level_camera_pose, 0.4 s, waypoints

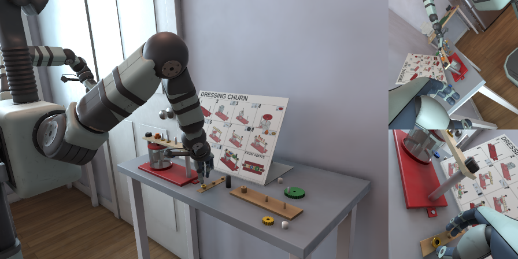R -1 424 917, 2 100 5, 27 -5 96, 27, tips 13 20 105, 20 59 105, 5 60 105, -8 34 55. L -455 239 1340, 0 100 1, -80 -1 60, 35, tips 13 -15 104, 20 -63 105, 5 -63 105, -8 -34 56. Base. Camera 469, -2 27 96, 100 7 0
R500606479502600505527495596027t500500500i500500500m500500500r500500500 L386560585500600501420499560035t500500500i500500500m500500500r500500500 B500500500

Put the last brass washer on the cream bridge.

R500611480502600505528494596027m500501500 L386560585500600501420500560035t500500501
